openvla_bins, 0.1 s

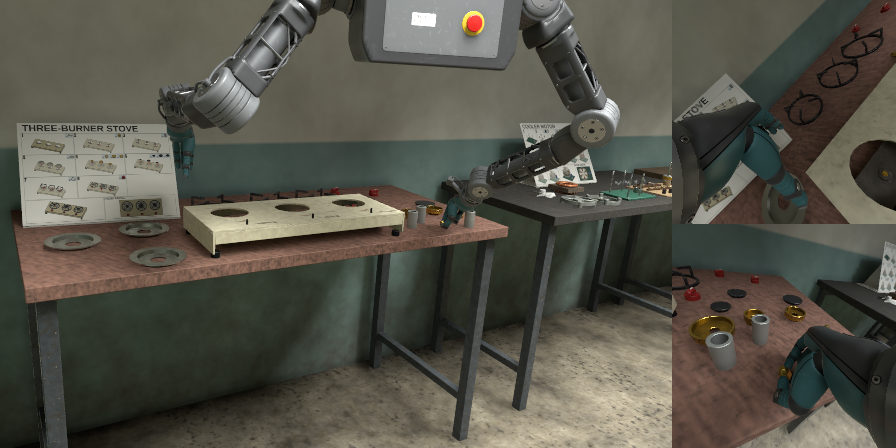R 332 12 1804, -43 85 31, 15 -27 95, 5, tips 18 33 106, 18 61 107, 6 44 68, -10 41 60. L -406 -149 1574, -6 96 27, 19 28 -94, 96, tips 15 12 123, 21 -106 124, 4 -106 125, -13 -107 122. Base. Camera 490, 6 -96 -27

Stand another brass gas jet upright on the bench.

128 131 129 129 128 135 8 128 128 128 128 128 128 128 128 128 128 128 128 128 128 128 128 128 128 255 128 128 128 128 128 128 128 128 128 128 128 128 128 128 128
